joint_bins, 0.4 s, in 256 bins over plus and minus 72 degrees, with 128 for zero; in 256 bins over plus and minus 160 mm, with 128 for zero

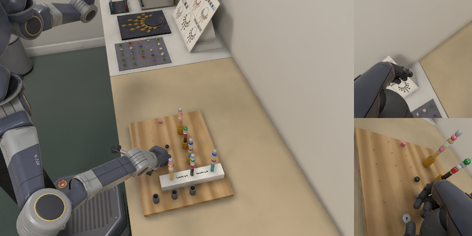R joints 69 74 -120 96 89 -27 -26, 439 -209 39, -1 4 -100, 67 75 3, 13, tips 17 27 106, 17 67 108, 6 43 74, -10 40 66, -21 39 59. L joints 47 77 -28 93 52 -115 13, 505 338 417, 0 0 -100, -100 0 0, 96, tips 15 12 123, 21 -106 124, 4 -106 125, -13 -107 122, -28 -104 102. Torso joints 626. Base. Camera 390 -814 974, 15 65 -74, 97 -23 -1

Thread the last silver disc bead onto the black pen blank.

127 122 126 122 127 130 123 36 128 128 128 128 128 128 128 128 128 128 128 128 128 128 128 128 128 128 128 128 128 128 255 128 128 128 128 128 128 128 128 128 128 128 128 128 128 128 128 128 128 128
